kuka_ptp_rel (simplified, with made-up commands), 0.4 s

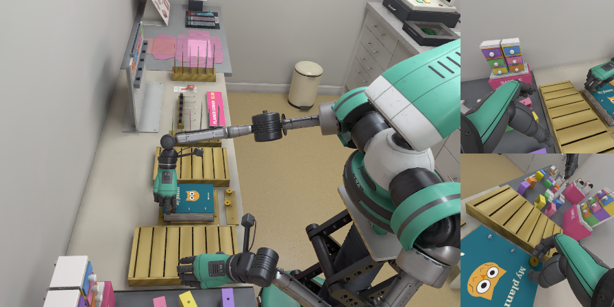R joints 71 19 -50 28 89 -80 -86, 621 -197 38, 0 0 -100, 11 99 0, 29, tips 15 25 124, 24 69 125, 7 69 126, -10 40 66, -21 39 59. L joints 31 24 -14 107 44 -78 37, 547 114 170, 0 -56 -83, -100 0 -1, 96, tips 15 12 123, 21 -106 124, 4 -106 125, -13 -107 122, -28 -104 102. Torso joints 300. Base. Camera 640 632 1001, -18 -73 -65, -98 16 9

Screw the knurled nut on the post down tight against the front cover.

R: PTP_REL {A1 -3.42, A2 3.82, A3 0.66, A4 8.81, A5 -0.65, A6 2.78, A7 7.48}
R: GRIP(19.0)
R: SET_thumb({thumb_x 0.0, thumb_y 4.3, thumb_z -0.4})
R: SET_index({index_x 0.8, index_y -6.3, index_z 0.0})
R: SET_middle({middle_x 0.0, middle_y -7.1, middle_z 0.0})
